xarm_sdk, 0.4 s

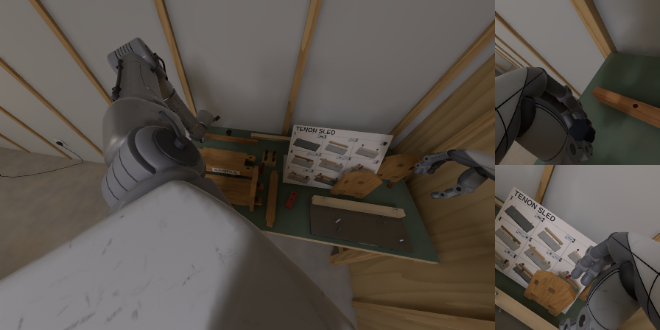R 614 -81 1200, -3 11 -99, 71 70 5, 55, tips 13 15 134, 25 87 135, 6 87 136, -12 87 131. L 348 779 879, 0 1 -100, 18 -98 -1, 27, tips 15 -30 134, 25 -73 136, 7 -72 135, -11 -45 61. Base. Head 50 54. Camera 103 59 1580, 38 45 -81, 76 -65 0
right.set_servo_cartesian([613.7, -81.4, 1200.2, 176.9, -5.5, 134.7])
right.set_gripper_position(454)
right.move_thumb(12.8, 15.2, 133.8)
right.move_index(25.3, 86.7, 135.4)
right.move_middle(6.2, 86.9, 135.6)
right.move_ring(-11.7, 87.1, 131.3)
left.set_servo_cartesian([348.4, 779.2, 879.3, -179.3, -0.4, 10.3])
left.set_gripper_position(220)
left.move_thumb(15.1, -29.5, 133.8)
left.move_index(25.1, -72.8, 135.8)
left.move_middle(6.5, -72.5, 135.0)
left.move_ring(-10.7, -44.9, 61.5)
base.move(0.0, 0.0, 0.0)
head.move(49.7, 53.6)

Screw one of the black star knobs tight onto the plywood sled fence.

right.set_servo_cartesian([613.1, -82.0, 1200.5, 176.9, -5.5, 134.7])
right.set_gripper_position(457)
right.move_thumb(12.4, 15.0, 133.8)
right.move_index(25.2, 86.9, 135.4)
right.move_ring(-11.7, 87.3, 131.3)
left.set_servo_cartesian([385.9, 705.0, 944.7, -174.9, -5.3, 0.9])
left.set_gripper_position(101)
left.move_thumb(19.9, -68.3, 117.1)
left.move_index(22.4, -49.8, 128.1)
left.move_middle(5.8, -53.4, 127.0)
left.move_ring(-10.7, -46.4, 60.5)
base.move(0.0, 0.1, 0.0)
